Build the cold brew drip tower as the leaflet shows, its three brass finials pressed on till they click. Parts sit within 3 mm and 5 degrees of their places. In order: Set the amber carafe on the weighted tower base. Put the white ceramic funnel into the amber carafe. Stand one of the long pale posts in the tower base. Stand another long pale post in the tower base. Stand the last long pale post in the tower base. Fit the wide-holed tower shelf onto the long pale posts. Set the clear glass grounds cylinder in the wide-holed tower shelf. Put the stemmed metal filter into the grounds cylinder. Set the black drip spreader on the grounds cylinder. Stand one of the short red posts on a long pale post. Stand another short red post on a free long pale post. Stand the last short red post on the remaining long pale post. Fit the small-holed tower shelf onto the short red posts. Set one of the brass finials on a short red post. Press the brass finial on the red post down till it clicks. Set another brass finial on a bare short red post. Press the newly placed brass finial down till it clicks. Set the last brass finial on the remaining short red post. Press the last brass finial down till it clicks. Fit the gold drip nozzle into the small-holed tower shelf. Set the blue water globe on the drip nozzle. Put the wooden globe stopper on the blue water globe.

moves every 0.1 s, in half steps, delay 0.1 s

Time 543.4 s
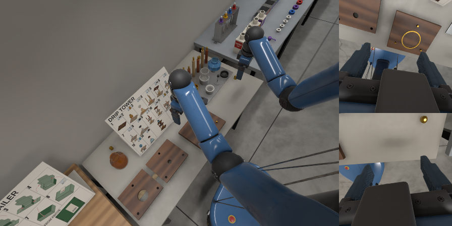C560 R578700419500600500554500584094e603659345 L497679347500600500554500584094e530644278

hold
B502499499
B508497495
B515494491
B521490487
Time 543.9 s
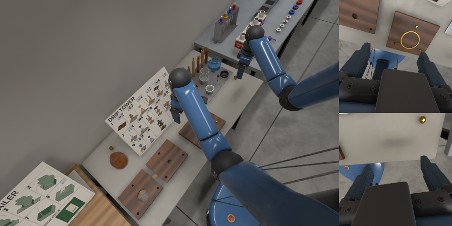C560 R579700420500600500555500584094e603659346 L497679350500600500555500583094e529644280

B526488483
B530487481
R500502503 B531486481
B529486482
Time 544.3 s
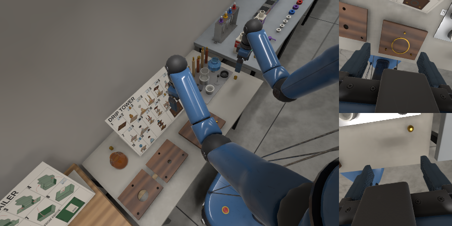C560 R580700435500600500560500580094e600659359 L494679369500600500560500580094e522644298

B526488483
B522491485
B516493489
B509496494
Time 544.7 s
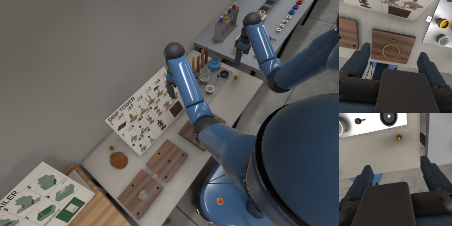C560 R582701445500600500563500577094e598659368 L492680384500600500564500577094e518644311

hold
L503496494
hold
hold
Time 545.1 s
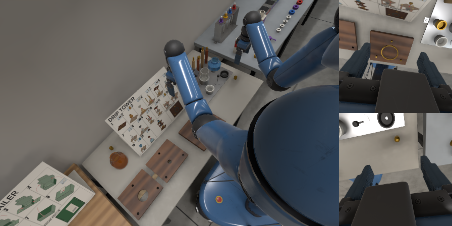C560 R582700445500600500564500577094e598659369 L493679384500600500564500577094e517644312

hold
hold
L485506487500500500474
L470512465501500501500
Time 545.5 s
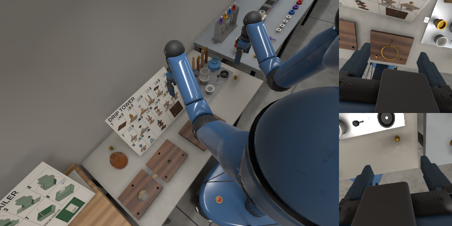C560 R582700445500600500564500577094e598659369 L492679384500600500564500577094e517644311

L455518440503500503500
L445522423504500504500
L441524419505500507500
L438526419505500507500
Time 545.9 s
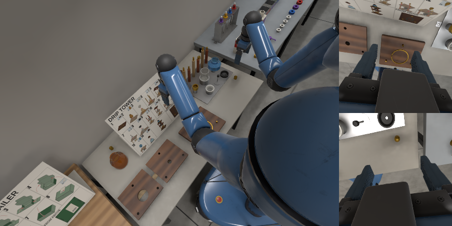C560 R582700445500600500564500577094e598659369 L480684368497600503564499577068e516652298

L436526422505500507500
L433524425505500507500
L431524427506498508500
L429524430506498508500
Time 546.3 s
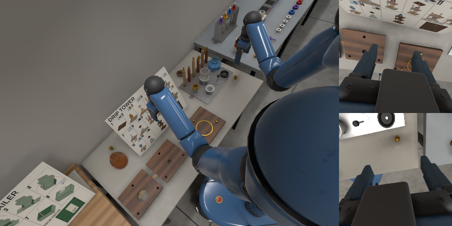C560 R582700445500600500564500577094e598659369 L467689353492599507564499577068e516656288

L426524433505500510500
L422526434505500510500
L421526439506500508500
L418526442506500508500
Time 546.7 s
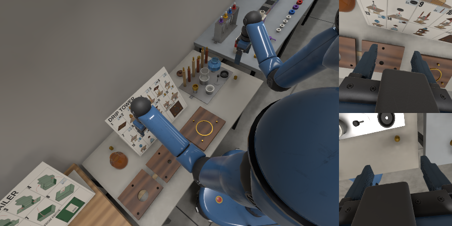C560 R582700445500600500564500577094e598659369 L448696336486598512564500577068e514658278

L415526447506500508500
L413528450506498508500
L410530453505498510500
L412532457506500508500
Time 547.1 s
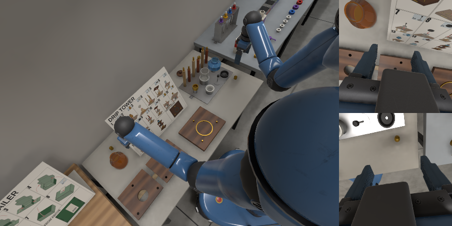C560 R582700445500600500564500577094e598659369 L431702326481597516563500578068e511658275

L409534463505500507500
L409538469505500507500
L417544476505500507500
L430548482503500506500
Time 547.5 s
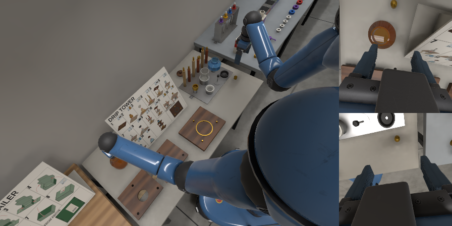C560 R582700445500600500564500577094e598659369 L409711317475595520563500577068e497653275

L456544492
L480536498
L496520502500498503500
hold
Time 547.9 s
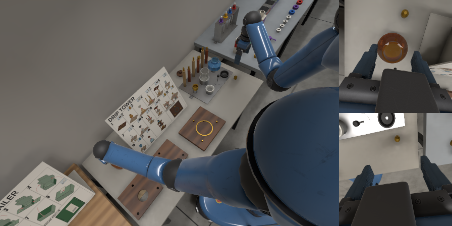C560 R582700445500600500564500577094e598659369 L402719316474594521563500578068e492650276

L501500501500500500500
hold
hold
L498512496
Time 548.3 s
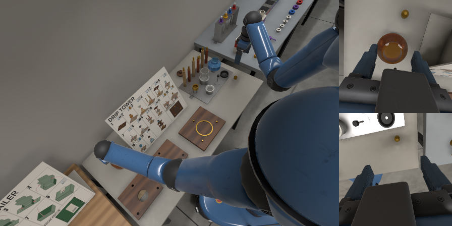C560 R582700445500600500564500577094e598659369 L403719316474594521563500578068e492650276

L498526493
L500534494501500501500
L501534496
L501522499
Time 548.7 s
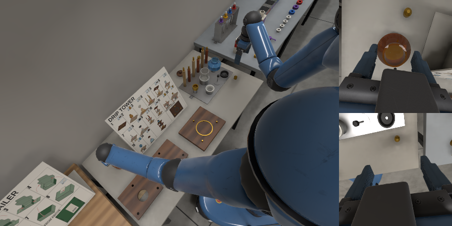C560 R582700445500600500564500577094e598659369 L402725315473594522563500578068e491649276

hold
hold
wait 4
L500500497
hold
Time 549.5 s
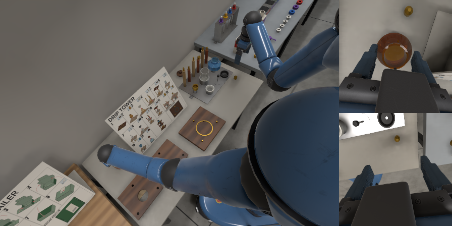C560 R582700445500600500564500577094e598659369 L402727315473594522563500578068e490649276

hold
hold
L500498500500500500473
hold
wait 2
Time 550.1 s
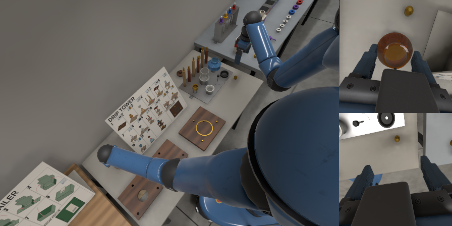C560 R582700445500600500564500577094e598659369 L402727315473594522563500578061e490649276

hold
hold
L503490500
L507474498
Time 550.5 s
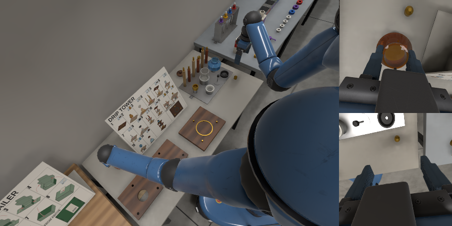C560 R582700445500600500564500577094e598659369 L402727315473594522563500578047e490649276

L525462490500504500500
L557456479500506500500
L584460473500506500500
L598468476500508500500
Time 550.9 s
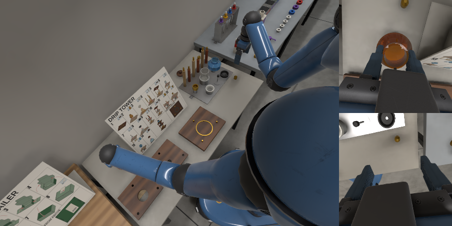C560 R582700445500600500564500577094e598659369 L414718311474594522566500575047e504656271

L604474481500510500500
L604478487500512500500
L605482495501512499500
L606486502501512499500
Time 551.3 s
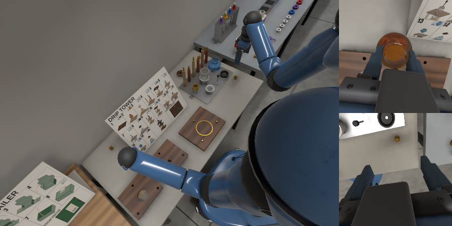C560 R582700445500600500564500577094e598659369 L437713308476594525572500570047e525662263

L608488506500514500500
L608488512500514500500
L607488519501514499500
L606490526501514499500
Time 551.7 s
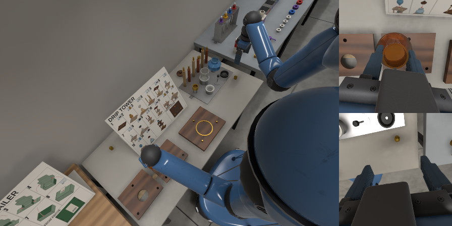C560 R582700445500600500564500577094e598659369 L460710310478594527578500562047e542662255

L602492534500514500500
L600494539500514500500
L597494545501514499500
L596496552501514499500
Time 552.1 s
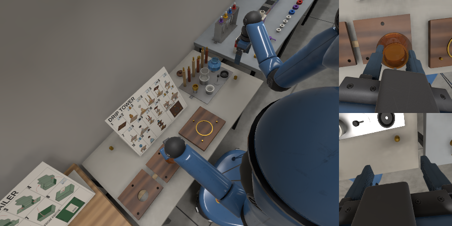C560 R582700445500600500564500577094e598659369 L480708317481594528584501555047e549661247

L593498558501514499500
L589498562501514499500
L585502570501512499500
L580504576500512500500
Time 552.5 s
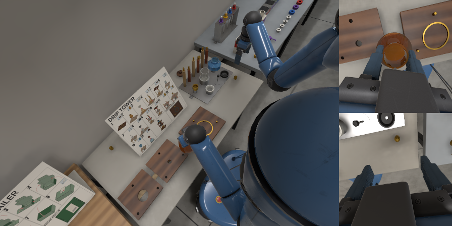C560 R582700445500600500564500577094e598659369 L500708330484594530589500546047e545660240

L576506580500512500500
L572510584500510497500
L563516582501508499500
L552524577501508499500
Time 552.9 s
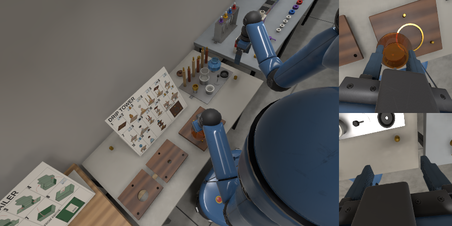C560 R582700445500600500564500577094e598659369 L516710347486594531592500539047e537662249

L537530558501506499500
L520532532500504500500
L506526511
hold
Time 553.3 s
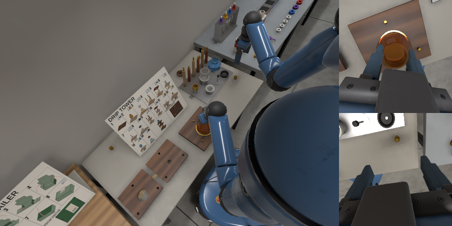C560 R582700445500600500564500577094e598659369 L523717358488594532594500535047e535663259

L500500500
hold
hold
L500510503
L500518506
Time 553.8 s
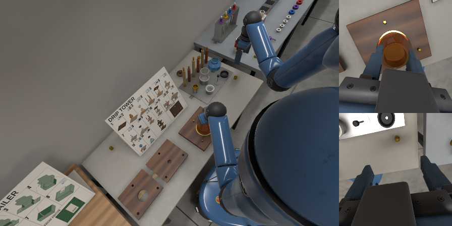C560 R582700445500600500564500577094e598659369 L523718358488594532594500535047e535663259

L500518503
L500516500
hold
hold
